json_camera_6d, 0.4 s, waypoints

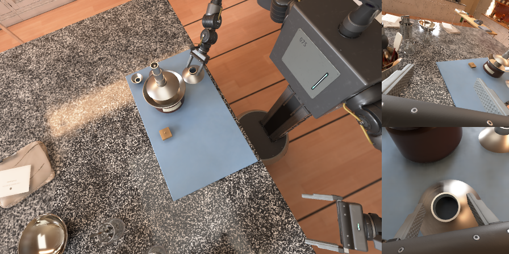R 12 -352 1154, -42 69 59, -69 -66 29, 76. L 340 265 544, -89 5 46, 7 -97 25, 110. Camera 1031, -8 -32 -94
{"right": {"position": [0.012, -0.352, 1.154], "rotation": [-0.587, 0.288, -0.756, -0.692, -0.663, 0.285], "gripper": 0.076}, "left": {"position": [0.340, 0.265, 0.544], "rotation": [-0.455, -0.254, -0.853, 0.074, -0.966, 0.249], "gripper": 0.110}}

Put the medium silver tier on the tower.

{"right": {"position": [0.011, -0.352, 1.153], "rotation": [-0.585, 0.286, -0.759, -0.692, -0.664, 0.284], "gripper": 0.039}, "left": {"position": [0.341, 0.265, 0.544], "rotation": [-0.454, -0.251, -0.855, 0.064, -0.966, 0.250], "gripper": 0.110}}
